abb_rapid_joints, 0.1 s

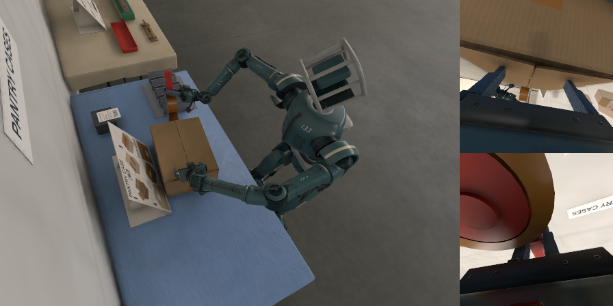R joints 88 73 -121 94 -61 -59 -13, 594 -463 270, 94 -11 33, 2 97 25, 22. L joints 87 13 -99 52 140 -54 110, 597 -49 169, 0 -76 -66, 100 0 0, 110. Torso joints 363. Base. Camera 758 614 1240, -28 -52 -81, -93 34 11
T_ROB_R: MoveAbsJ [87.8,72.6,-120.5,94.1,-60.8,-58.9,-13.4], vmax, fine, tool0;
T_ROB_R: g_MoveTo 21.9;
T_ROB_L: MoveAbsJ [86.5,13.0,-99.3,52.2,139.8,-54.5,109.7], vmax, fine, tool0;
T_ROB_L: g_MoveTo 110.0;
Set_torso [363.0];
Set_base [0.0,0.0,0.0];

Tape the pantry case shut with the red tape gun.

T_ROB_R: MoveAbsJ [87.4,71.7,-120.1,95.0,-59.6,-59.7,-15.2], vmax, fine, tool0;
T_ROB_R: g_MoveTo 0.4;
T_ROB_L: MoveAbsJ [85.4,12.9,-99.9,51.7,139.6,-54.1,111.0], vmax, fine, tool0;
Set_base [-0.1,0.0,0.0];
